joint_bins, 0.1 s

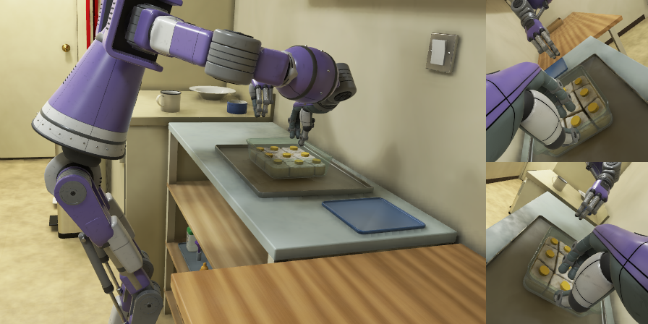R joints 95 73 -86 93 136 -67 -85, 427 -265 139, 1 23 -97, 1 97 23, 24, tips 15 28 124, 24 67 125, 6 67 125, -10 40 66. L joints 99 50 -91 106 -61 44 127, 431 42 140, 1 -24 -97, 1 97 -24, 24, tips 15 -28 125, 24 -67 125, 6 -66 125, -10 -40 66. Torso joints 477. Base. Camera -135 -1404 441, 33 90 -29, 94 -32 7

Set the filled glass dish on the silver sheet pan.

128 134 129 133 129 126 128 63 128 128 128 128 128 128 128 128 128 128 128 128 129 134 128 135 128 129 130 63 128 128 128 128 128 128 128 128 128 128 128 128 128 128 128 128
